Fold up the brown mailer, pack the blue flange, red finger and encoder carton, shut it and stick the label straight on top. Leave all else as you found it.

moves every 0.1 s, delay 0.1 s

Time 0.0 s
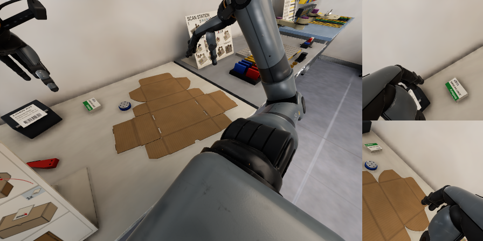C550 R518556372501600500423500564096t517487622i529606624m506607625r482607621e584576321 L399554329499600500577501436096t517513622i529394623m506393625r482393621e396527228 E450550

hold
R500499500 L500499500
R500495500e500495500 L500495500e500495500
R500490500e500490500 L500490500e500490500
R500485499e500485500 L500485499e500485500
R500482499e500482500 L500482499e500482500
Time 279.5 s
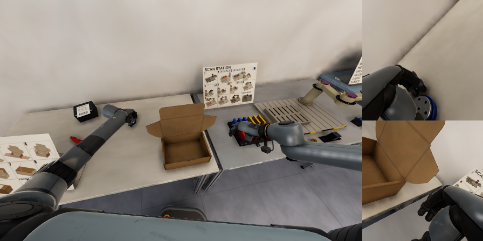C550 R570636331494599509443489581044t517516624i526577625m506577624r485577621e623538248 L413668387500600500492500400062t517493623i527416625m506413624r484414621e400605275 E504550

Lt500495500i500505500m500505500r500505500
Lt500495500i500505500m500504500r500505500
Lt500495500i500505500m500505500r500505500
Li500505500r500505500
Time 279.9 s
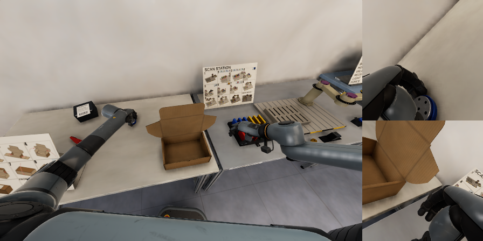C550 R570636331494599509443489581044t517516624i526577625m506577624r485577621e623538248 L413668387500600500492500400052t517489623i526422625m506419624r484420621e400605275 E504550

Lt500500501i500505500m500499500r500505500
Lt500498500i500501500m500500501
Lt500492500i500502500m500502500
Lt501486498i500505499m500504499
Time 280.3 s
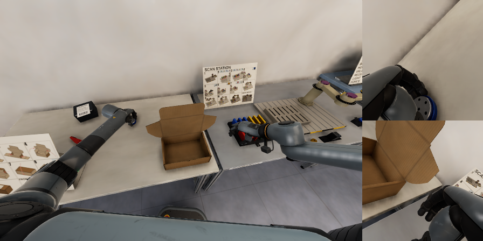C550 R570636331494599509443489581044t517516624i526577625m506577624r485577621e623538248 L413668387500600500492500400050t517488624i526425625m506419624r485426621e400605275 E504550

Lt501483498i499508499m500505499
hold
Lt501484498i499510498m500507499r500502500
hold
Lr500503499
Lt501483498
L499501500
L499495499
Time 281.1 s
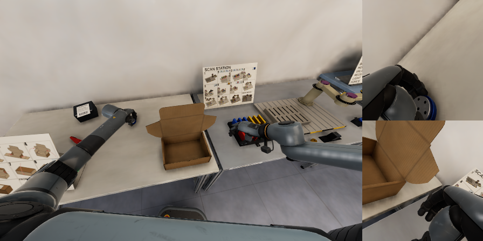C550 R570636331494599509443489581044t517516624i526577625m506577624r485577621e623538248 L413668387500600500492500400046t517486624i526426624m506420624r485428621e400605275 E504550

L500486499
L501472498500501500500
L502463493500504500500
L506466480500510500500
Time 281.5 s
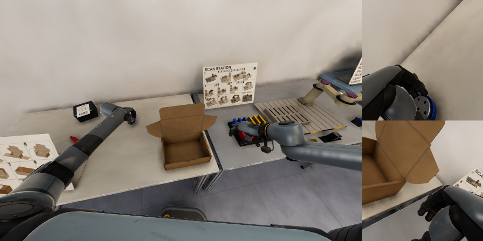C550 R570636331494599509443489581044t517516624i526577625m506577624r485577621e623538248 L413662386500600500491500400046t517486624i526426624m506420624r485428620e398604273 E504550

L511473466500516500500
L514479454500521500500
L516482448500524500500e470478464
L518485445500525500500
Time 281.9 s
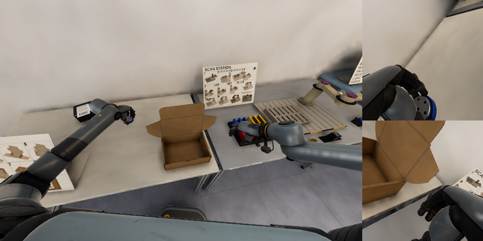C550 R570636331494599509443489581044t517516624i526577625m506577624r485577621e623538248 L417650373499600501470500405046t517486624i526426624m506420624r485428620e387599263 E504550

L519486445499525499500
L520489445499524499500r500501500
L521491445499523500500
L523494445499521500500
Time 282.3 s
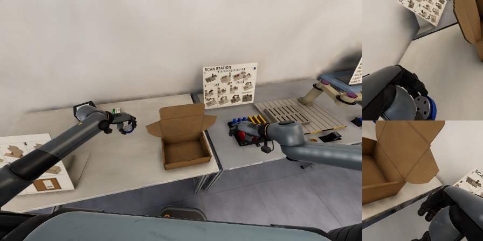C550 R570636331494599509443489581044t517516624i526577625m506577624r485577621e623538248 L425644349500600501438501422046t517486624i526426624m506420624r485428620e377587248 E504550

L524497445499519499500
L527498450499516499500
L531498458499513500500
L538499472499508500500
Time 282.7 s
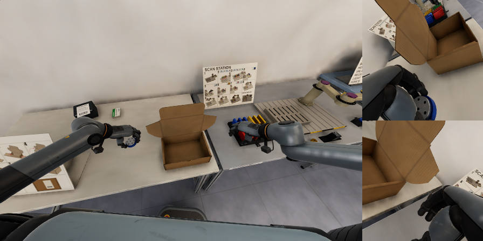C550 R570636331494599509443489581044t517516624i526577625m506577624r485577621e623538248 L436642326500600501418500442046t517486624i526426624m506420624r485428621e373579236 E504550

L546500485
L553500497499499499500e513534520
L557500505500496500500e522546527
L559499508500494500500e529549531
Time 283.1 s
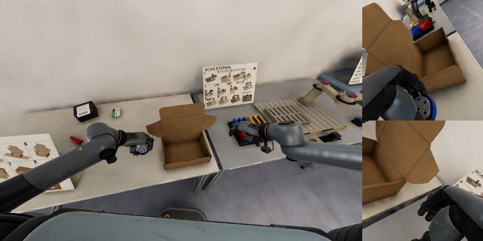C550 R570636331494599509443489581044t517516624i526577625m506577624r485577621e623538248 L455642318500600500415500447046t517486624i526426624m506420624r485428621e376586239 E504550

L559499508500493499500
L556502508500494499500
L551505507501495500500
L540512506501496500500
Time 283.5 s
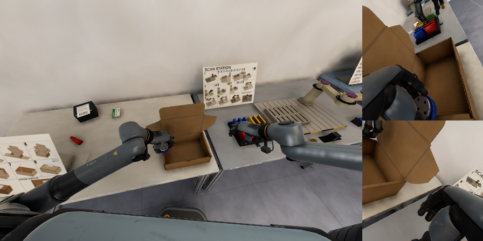C550 R570636331494599509443489581044t517516624i526577625m506577624r485577621e623538248 L480643322500600499420499439046t517486624i526426624m506420624r485428621e391606253 E504550

L528519506500497499500
L515528505500498499500
L505533504
L499533503
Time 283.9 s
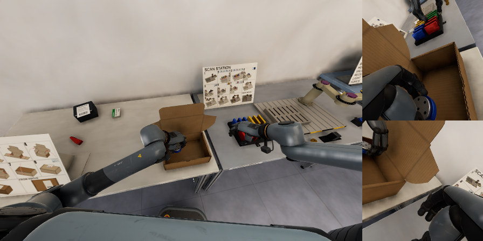C550 R570636331494599509443489581044t517516624i526577625m506577624r485577621e623538248 L494653324499600500424499436046t517486624i526426624m506420624r485428621e403615258 E504550

L498529502
L499523501
L500517500
L500512500
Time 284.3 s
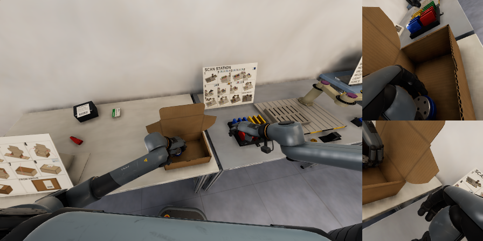C550 R570636331494599509443489581044t517516624i526577625m506577624r485577621e623538248 L494665325500600500423500436046t517486624i526426624m506420624r485428621e404617256 E504550

L499508500
hold
hold
R503500500500498500500t500498500i500502500m500502500r500503500 Lt501487498i500506499m500505499r500501500
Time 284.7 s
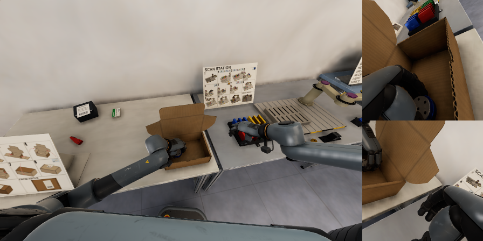C550 R570636331494599509443489581044t517516624i526577625m506577624r485577621e623539248 L494667325500600500423500436046t517486624i526426624m506420624r485428621e404617255 E504550

R506500500500496499500t500495500i501505500m500505500r499506500 Lt500496500i500502500m500502500r500501500
R509499501499493499500t500495500 Lt500501500i500499500m500499500r500499500
R513499501499490499500 Lt500501500i500499500m500499500r500498500
R515499501499489498500e499497502 Lt500501500i500498500m500498500r500497500
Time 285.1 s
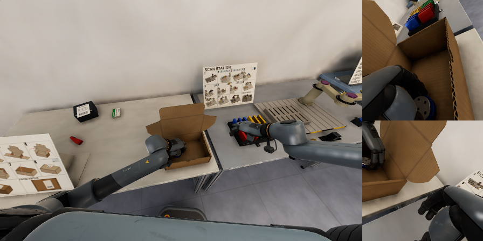C550 R572636331494600508438490578052t517513624i527581625m506581624r484582621e623537249 L494667326500600500423500436048t517487624i526425625m506419625r485428621e404617255 E504550

R515499500498489498500e500501502 L500498499t500502500i500498500m500497500r500497500
R515500500498489499500e500503503 L500488499t500505500i501493500m500494500r499493500
R515499501498489499500e500503503 L501476498t500507500i501489500m500492500r499487500
R514499501499488499500e500504504 L501464497i501491500m500495500
